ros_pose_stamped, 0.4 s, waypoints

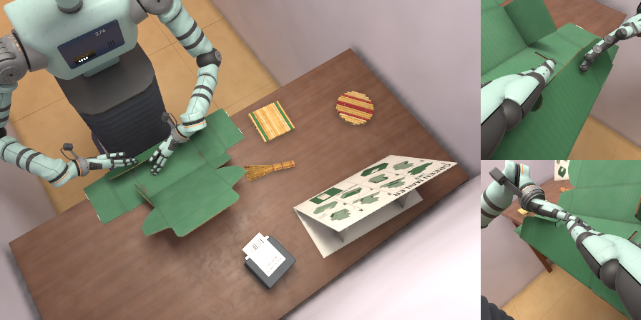R 307 -108 845, -56 72 -41, 82 55 -16, 22, tips 46 87 63, 22 121 81, 7 124 90. L 363 4 810, -65 -46 -61, -73 61 31, 25, tips 47 -88 62, 22 -120 82, 7 -130 84. Base. Camera 959 -75 2051, -29 23 -93, 56 83 3
right_pose: {position: {x: 0.3069, y: -0.1083, z: 0.8450}, orientation: {x: -0.431, y: -0.720, z: -0.193, w: 0.508}}
right_gripper: {position: 0.0225}
right_thumb: {thumb_x: 0.0464, thumb_y: 0.0873, thumb_z: 0.0625}
right_index: {index_x: 0.0224, index_y: 0.1208, index_z: 0.0813}
right_middle: {middle_x: 0.0068, middle_y: 0.1239, middle_z: 0.0903}
left_pose: {position: {x: 0.3627, y: 0.0037, z: 0.8104}, orientation: {x: 0.437, y: -0.782, z: 0.046, w: 0.441}}
left_gripper: {position: 0.0245}
left_thumb: {thumb_x: 0.0465, thumb_y: -0.0877, thumb_z: 0.0620}
left_index: {index_x: 0.0221, index_y: -0.1200, index_z: 0.0820}
left_middle: {middle_x: 0.0072, middle_y: -0.1295, middle_z: 0.0840}
base: {forward: 0.0000, left: 0.0000, turn_left: 0.000}

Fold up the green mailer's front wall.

right_pose: {position: {x: 0.2524, y: -0.1057, z: 0.8389}, orientation: {x: -0.421, y: -0.712, z: -0.265, w: 0.496}}
right_gripper: {position: 0.0263}
right_thumb: {thumb_x: 0.0469, thumb_y: 0.0866, thumb_z: 0.0627}
right_index: {index_x: 0.0219, index_y: 0.1204, index_z: 0.0816}
right_middle: {middle_x: 0.0026, middle_y: 0.1336, middle_z: 0.0787}
left_pose: {position: {x: 0.3607, y: 0.0047, z: 0.8023}, orientation: {x: 0.447, y: -0.770, z: 0.020, w: 0.455}}
left_gripper: {position: 0.0098}
left_thumb: {thumb_x: 0.0466, thumb_y: -0.0876, thumb_z: 0.0620}
left_index: {index_x: 0.0220, index_y: -0.1202, index_z: 0.0818}
left_middle: {middle_x: -0.0209, middle_y: -0.1146, middle_z: 0.0928}
base: {forward: 0.0000, left: -0.0002, turn_left: 0.000}
